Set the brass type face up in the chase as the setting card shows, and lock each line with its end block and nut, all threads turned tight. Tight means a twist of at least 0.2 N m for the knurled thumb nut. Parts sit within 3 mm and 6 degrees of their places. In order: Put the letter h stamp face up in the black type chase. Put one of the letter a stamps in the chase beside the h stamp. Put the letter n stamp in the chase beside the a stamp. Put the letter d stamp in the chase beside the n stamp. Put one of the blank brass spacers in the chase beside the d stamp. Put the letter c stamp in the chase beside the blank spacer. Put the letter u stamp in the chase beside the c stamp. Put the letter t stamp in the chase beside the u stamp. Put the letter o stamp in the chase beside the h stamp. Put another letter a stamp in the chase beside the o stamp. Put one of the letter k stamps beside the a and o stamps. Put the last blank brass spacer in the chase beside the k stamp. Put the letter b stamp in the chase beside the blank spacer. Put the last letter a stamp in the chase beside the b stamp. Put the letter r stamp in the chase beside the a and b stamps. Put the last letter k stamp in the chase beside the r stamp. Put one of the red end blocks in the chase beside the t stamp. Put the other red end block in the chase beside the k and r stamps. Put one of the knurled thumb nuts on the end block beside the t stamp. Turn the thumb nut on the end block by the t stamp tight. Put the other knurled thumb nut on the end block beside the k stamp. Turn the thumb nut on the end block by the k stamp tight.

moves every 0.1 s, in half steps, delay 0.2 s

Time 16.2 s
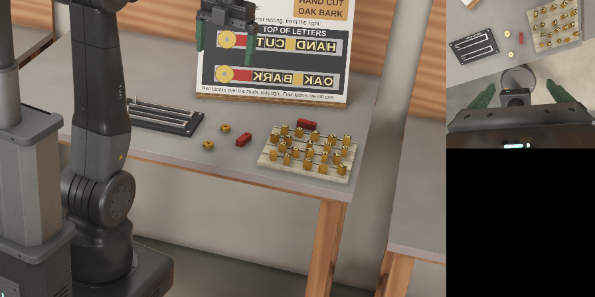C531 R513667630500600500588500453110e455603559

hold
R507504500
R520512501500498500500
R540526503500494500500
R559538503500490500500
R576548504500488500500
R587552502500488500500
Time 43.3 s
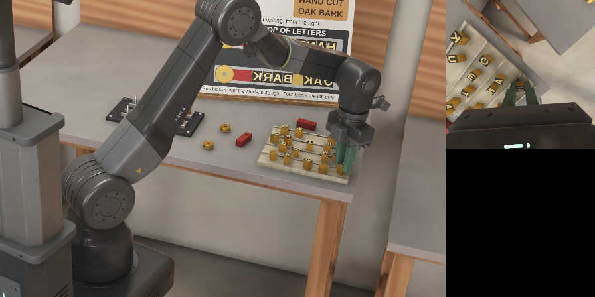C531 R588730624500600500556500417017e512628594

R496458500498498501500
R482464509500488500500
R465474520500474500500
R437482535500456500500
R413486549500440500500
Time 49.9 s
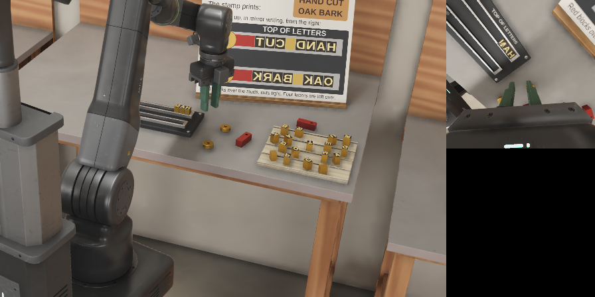C531 R511721670500600500578500563024e469614602

R599500444499568498500
R599502444499568498500
R598502445499566498500
R593504448500566500500
R581506453500564500500
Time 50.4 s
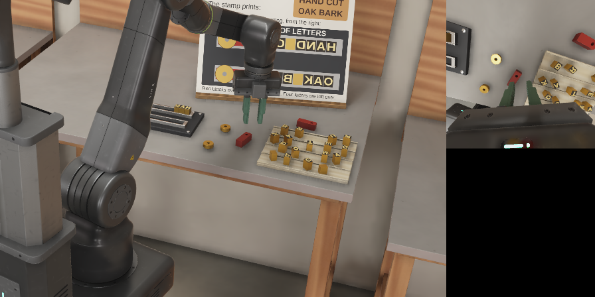C531 R538721655500600500600500505024e480615599

R562512463499552498500
R540512477499534498500
R519512488499516498500
R505510497
R497506499
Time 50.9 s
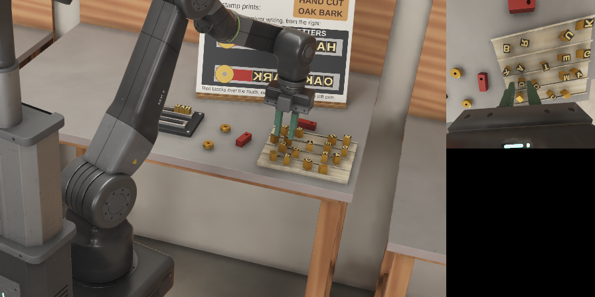C531 R555724646499600500592500461024e490618598

R497504499500500500500
hold
hold
hold
hold
hold
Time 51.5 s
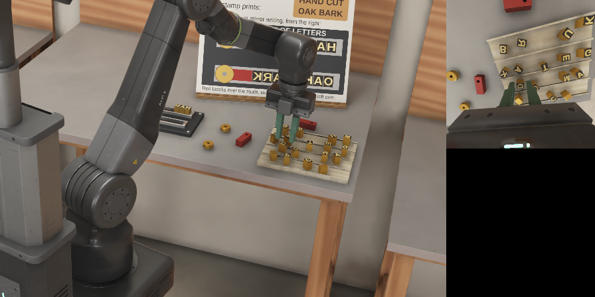C531 R555726646500600500592500460024e491619599

R496498500
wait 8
R497504495500508500500
R496510493500512500500
R497510495502510499500
R499508498
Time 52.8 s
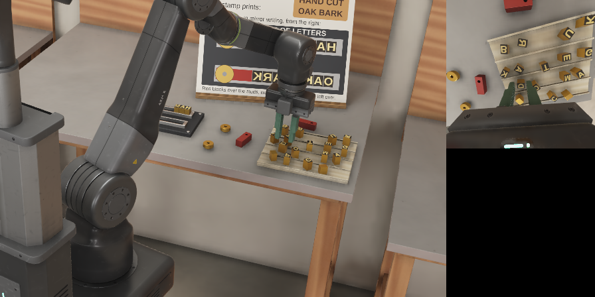C531 R555726646500600500591500458024e491619599

R500510500
R499514498
R499512498
R499506498500500500488
hold
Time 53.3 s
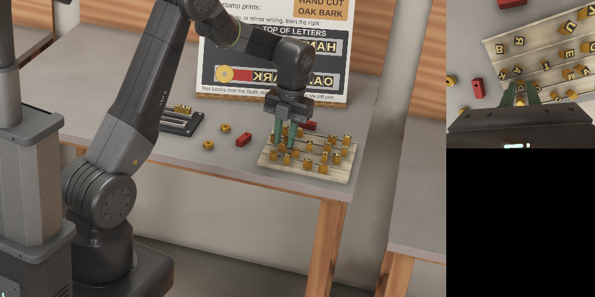C531 R555730645500600500589500454024e492619600

hold
R497498499
R497496499
R497486499500500500493
R499474498500500500504
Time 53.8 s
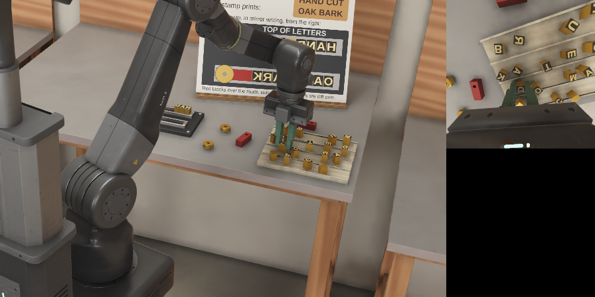C531 R555730645500600500589500454017e492620600

R499464498
R496458500500498500500
R484462508500488500500
R468472516500474500500
R441482531500454500500
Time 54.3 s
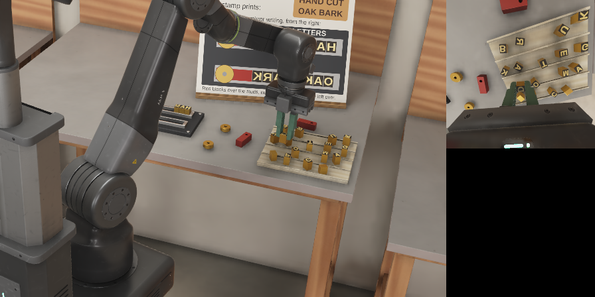C531 R554723645500600500590500455017e490618598

R418484543500438500500
R402484551500432500500
R396486552500430500500
R392490555500430500500
R392492557501430502500
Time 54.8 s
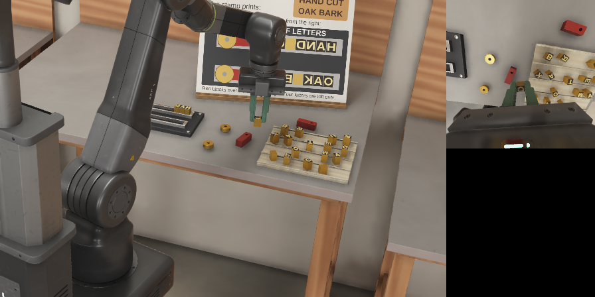C531 R535718656500600500600500503017e480614597

R392494557501430502500
R392498555501430502500
R392500555500432500500
R395502555500432500500
R400506552501430502500
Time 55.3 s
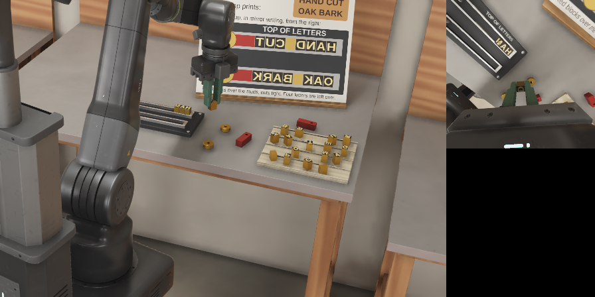C531 R506717671500600500577500564017e468613600

R410508545501432502500
R433512533501448502500
R457514523501466502500
R480516510501482502500
R494514502
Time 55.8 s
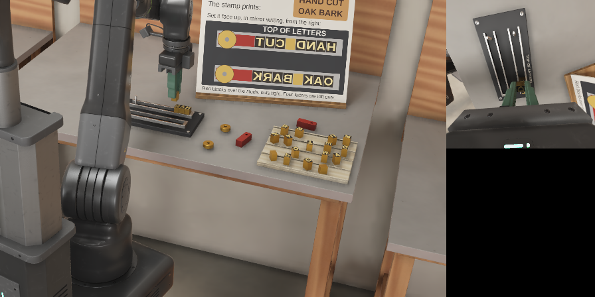C531 R484720683500600500531500595017e459615606

R501510497
R501504497
hold
hold
hold
